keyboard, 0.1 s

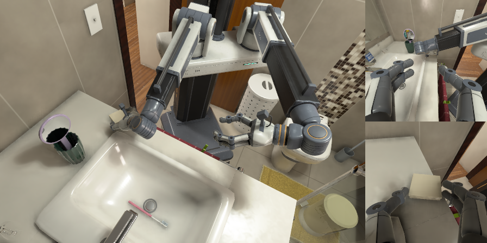R -203 754 571, -51 60 62, 71 -12 70, 67, tips 0 -44 146, 12 40 147, -12 40 147. L 164 515 371, -88 34 33, 38 8 92, 50, tips 0 34 145, 12 -33 146, -12 -33 147. Camera 1662, 7 80 60, 100 -9 0

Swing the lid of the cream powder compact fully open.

R> a1 r4 w1 x3 L> x1
